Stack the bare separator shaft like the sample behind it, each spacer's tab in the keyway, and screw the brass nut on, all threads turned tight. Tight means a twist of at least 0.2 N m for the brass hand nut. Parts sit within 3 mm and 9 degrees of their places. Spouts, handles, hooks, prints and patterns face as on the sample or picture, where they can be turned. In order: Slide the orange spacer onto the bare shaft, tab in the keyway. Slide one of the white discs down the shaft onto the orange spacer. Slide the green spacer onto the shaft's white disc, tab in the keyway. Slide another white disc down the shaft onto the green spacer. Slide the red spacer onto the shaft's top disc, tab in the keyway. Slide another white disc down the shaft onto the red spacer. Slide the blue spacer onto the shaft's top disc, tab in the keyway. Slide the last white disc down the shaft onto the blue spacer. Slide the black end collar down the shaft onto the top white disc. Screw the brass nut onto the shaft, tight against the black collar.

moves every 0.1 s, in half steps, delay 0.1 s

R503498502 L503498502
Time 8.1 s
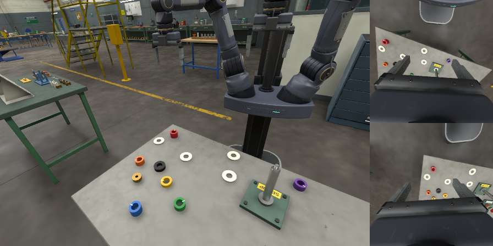C533 R480549447500600500592500461110e538488500 L572538411500600500592500461110e645487437

B503502500
B512507500
L504500498 B523514500
B534520500
B543526500
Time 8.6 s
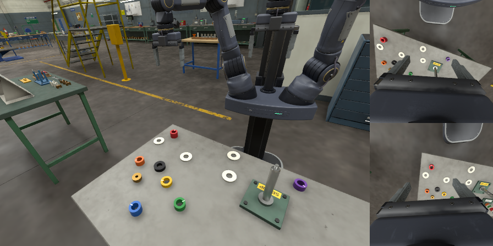C533 R481549440500600500592500461110e539488494 L573538404501600500592499461110e646487431

B550530500
B553532500
B553531500
B553531500
B548528500
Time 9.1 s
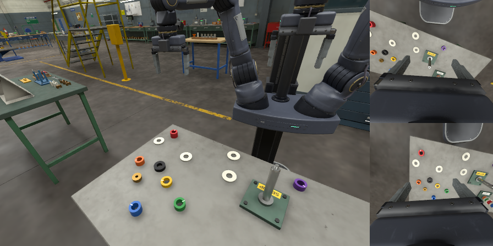C533 R485549408500600500592500461110e543488464 L577538372501600500592500461110e650487401

B541525500
B531519500
B520512500
R501498506
hold
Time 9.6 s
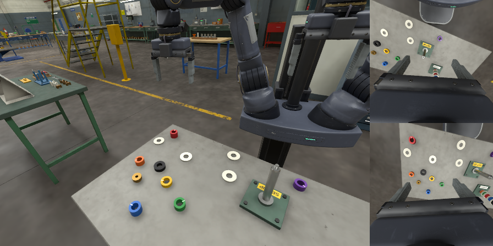C533 R488549388500600500592500461110e546488442 L580538351500600500592500461110e653487379

hold
hold
hold
hold
hold
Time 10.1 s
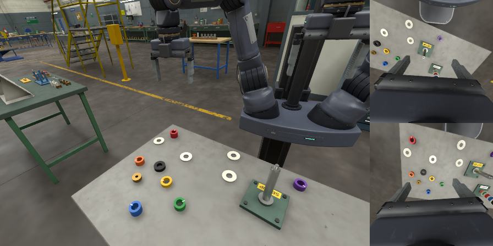C533 R488549389500600500592500461110e546488441 L580538352501600500592499461110e653487379

hold
R497508500500500500460 L490498503500500500469
R488522499500498500460 L477502505502498501500
R476544500503490500460 L456516513503492500500
R466562500507480497500 L444534524506486499500
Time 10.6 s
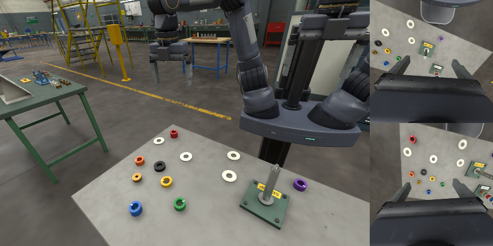C533 R486552389500600500593500462110e545488440 L576539353500600501593500462104e651487378

R458576500514466498460 L440560536512472497500
R454582499517452497470 L445576542520460497500
R454582499520444500500 L457586546522452496500
R454580502522442501500 L467588546524448500500
R454578502520440502500 L473590545525446503500
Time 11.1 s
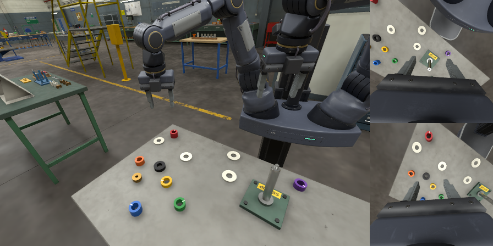C533 R474573388500599515600500500063e537493424 L561558363502599516600499494079e636492377

R452580502521440505500 L476590544525446503500
R451580500519442508500 L479592544525446506500
R450580498517442510500 L481592540523446509500
R450578498518442513500 L485590538522446511500
R450580498517440514500 L485592538522446513500
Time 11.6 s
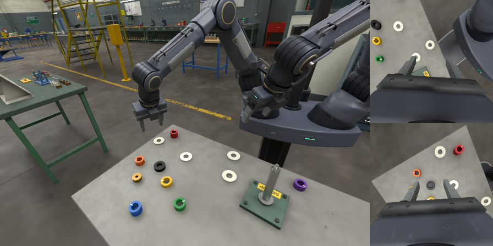C533 R460595388483594529585500552063e528503412 L555582374484593534591500543079e633495375

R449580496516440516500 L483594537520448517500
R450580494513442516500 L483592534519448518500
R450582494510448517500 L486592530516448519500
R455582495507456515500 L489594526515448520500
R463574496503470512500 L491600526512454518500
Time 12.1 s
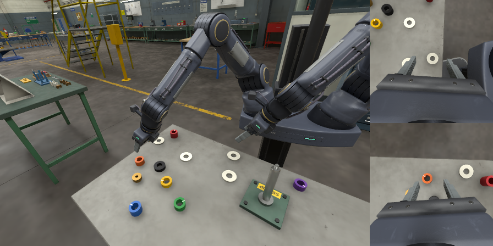C533 R446618387456586525548499588063e522513403 L550608383453581535560500580079e630500367

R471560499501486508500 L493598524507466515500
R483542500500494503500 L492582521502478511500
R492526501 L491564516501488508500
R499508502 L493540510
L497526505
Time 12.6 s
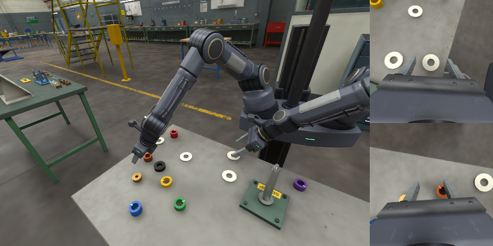C533 R440631387450584521539499592063e517523397 L548630389439575526539500592079e627531336

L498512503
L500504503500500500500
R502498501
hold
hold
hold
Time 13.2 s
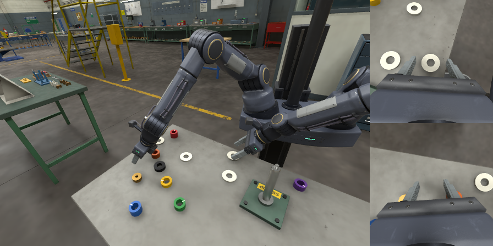C533 R440631387450584521539500592063e517523397 L547633389439574526539500592079e625537334

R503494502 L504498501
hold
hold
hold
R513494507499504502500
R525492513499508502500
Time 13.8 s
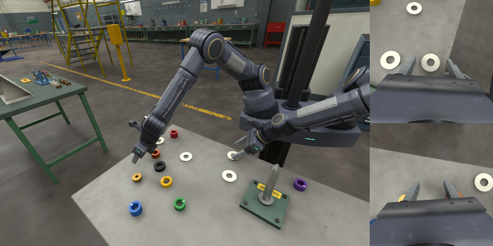C533 R440631387450584521539500592063e517523397 L547633389439574526539500592079e626537333

R543490523500520500500
R556492532500530500500
R562494537500532500500
R557498533500528500500
R539504525500516500500
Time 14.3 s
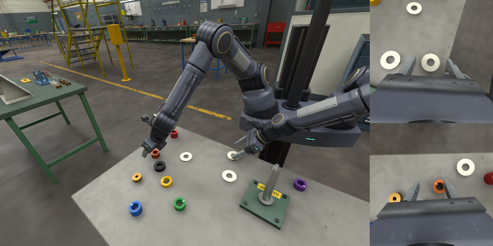C533 R453629394456584531558500582063e523518395 L547633389439574526539500592079e626537333

R521510515
R510506507
R505500503
hold
hold
R499514502
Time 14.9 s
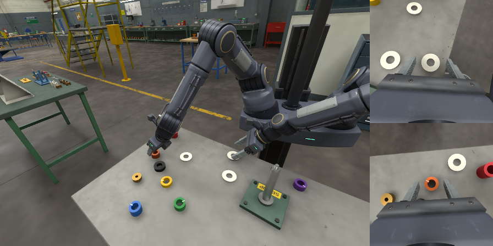C533 R457631397457584533561500579063e525518394 L547633389439574526539500592079e626537333

R498528503
R497532505
R497526505500500500471
R499516502e498518486
R502506501
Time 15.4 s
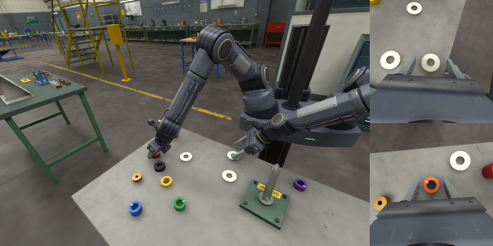C533 R455637398457584533562500579063e522523391 L547633389439574526539500592079e626537333

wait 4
R503498500500500500491
hold
hold
hold
R504486501
R508468499
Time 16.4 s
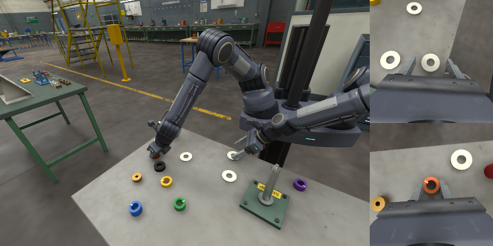C533 R455638397457584533562500579039e522524390 L547633389439574526539500592079e626537333

R525444489500506500500
R543428477500514500500
R564424465500530500500
R578428460502546501500
R583438459502558501500
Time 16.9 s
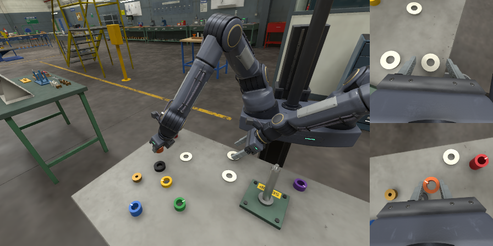C533 R464624393461584538570500571039e530513393 L547633389439574526539500592079e626537333

R585446460500566500500
R583452459500570500500
R585456457501570498500
R586460456501570498500
R586462456500568500500
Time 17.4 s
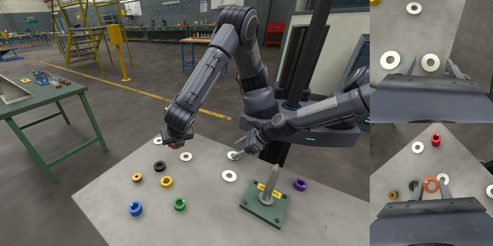C533 R486610381488584553598500521039e538510389 L547633389439574526539500592079e626537334

R588462452500570500500
R589462451500570500500
R588466449498570499500
R588468449498570499500e516496494
R589466448500570500500
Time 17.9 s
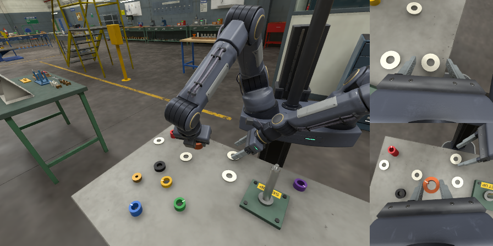C533 R508601368522584550591500460039e542510387 L547633389439574526539500592079e626537334

R586468446500568500500
R586470446498568499500
R586472446498570499500
R587474444500570500500
R585476443500566500500
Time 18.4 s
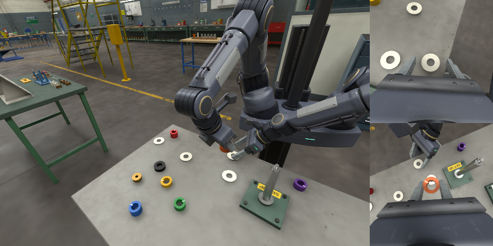C533 R531593353547584526549500413039e548504390 L547633389439574526539500592079e626537334

R589478438500560500500e542476513
R591480437500552500500e546478508
R583488446500536500500e540488502
R570496457498520499500
R548504470498508499500
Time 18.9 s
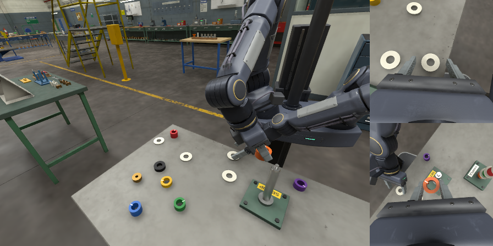C533 R553588337554584501501501400039e559498393 L547633389439574526539500592079e626537334

R529506484
R513504495
R506500499500500500500
hold
hold
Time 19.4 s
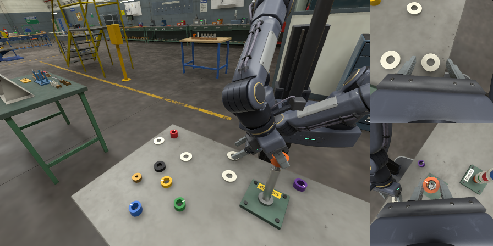C533 R561589332554584499497500400039e562499392 L547633389439574526539500592079e626537334

hold
hold
R500500503
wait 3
R500510503
R502520504
R502526504
R502526501
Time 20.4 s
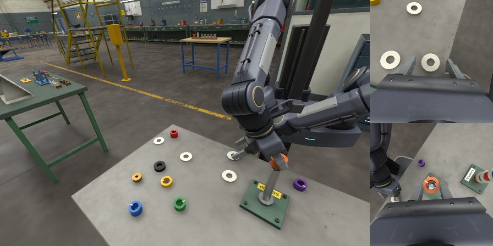C533 R560591333554584499498500400039e561499391 L547633389439574526539500592079e626537334

R502526501
R502524501
R502532501
R502548501
R502568501
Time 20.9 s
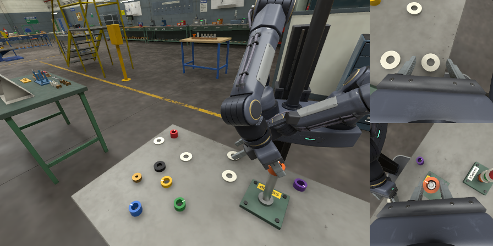C533 R560599333555584499498500400039e560502387 L547633389439574526539500592079e626537334

R502582501
R500590503e491546454
R502588501e493550455
R502578501e491548461
R500562503
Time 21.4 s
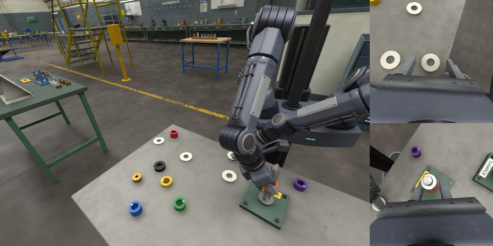C533 R560621332555584499497500400039e558513377 L547633389439574526539500592079e626537334

R502544501
R502524501499502502520
R502510501
R500504503500500500500
hold
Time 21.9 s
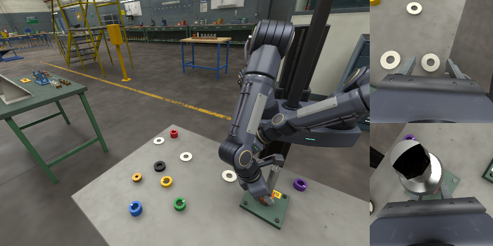C533 R560632333554584498497500400039e556519372 L547633389439574526539500592079e626537334

hold
hold
R502498501
hold
hold
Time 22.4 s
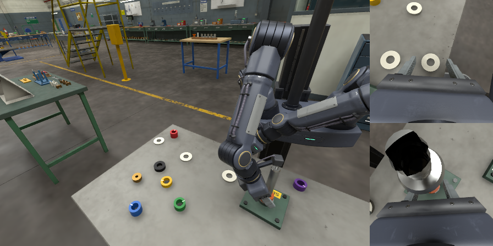C533 R560632333554584498497500400059e556520372 L547633389439574526539500592079e626537334

hold
R489496502 L497496490500496500500
R472494502 L492492480500490500500
R444490502 L487492466500476500500
R420486502500502500500 L483492456500460500500e502512494
R396484502500510500500 L479494446500446500500
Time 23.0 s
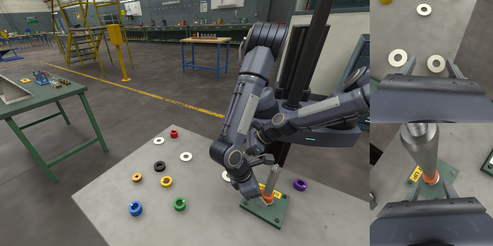C533 R552630333554584498497500400059e553520373 L545632384436575518527500596079e627537333

R380482503500516500500 L477492439499438502500
R376484502500522500500 L478494438500436500500
R378484502500524500503e446530511 L481496440500440500500
R378488502500526500500 L481500447497452500500
R377490501500526500500 L482504453497466500500
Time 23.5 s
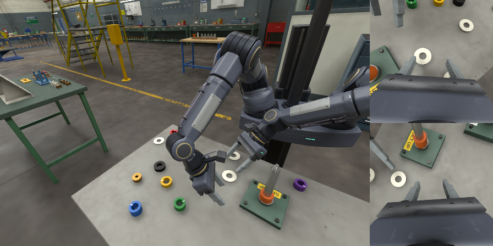C533 R520626333553584489480500402059e538526376 L539630368436575483473499596079e623541333

R377496501500526500500 L487508466500482500500
R384502501499522502500 L493510483
R406514501499514502500 L497508493
R431522500499508502500
R464524499
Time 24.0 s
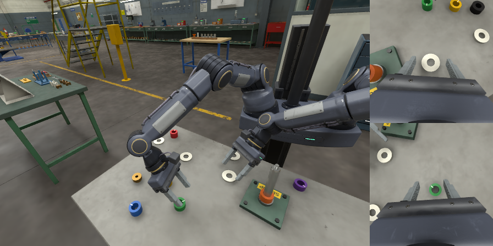C533 R490628334551584479462500408062e521540381 L536633361438575475462500593079e621544334

R487520498
R498510499
R503504500
hold
hold
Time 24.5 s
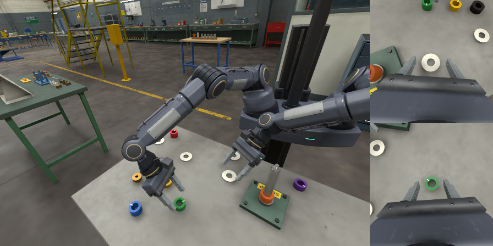C533 R486632333550584479461500408062e517547382 L536633361438575475462500593079e621544334

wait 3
R503496500
hold
hold
R503498502
hold
L500504500
L497516498
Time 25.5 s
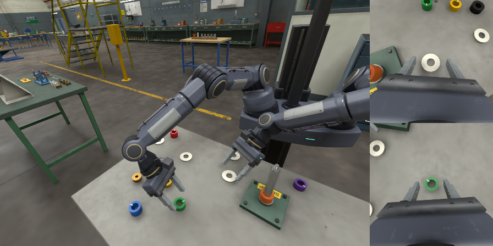C533 R486632333550584479461500408062e517547381 L536633361438575475463500593079e621544334

L495524497
L494526498
L497518498500500500470
L500510500
hold
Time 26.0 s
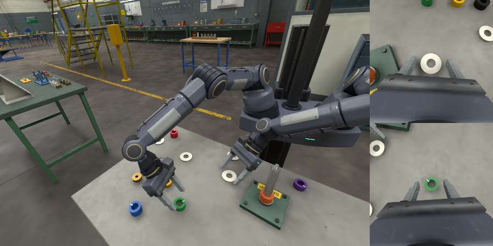C533 R486632333550584479461500408062e517547381 L534638361438575475463500593079e619549334

L502500501
hold
hold
hold
hold
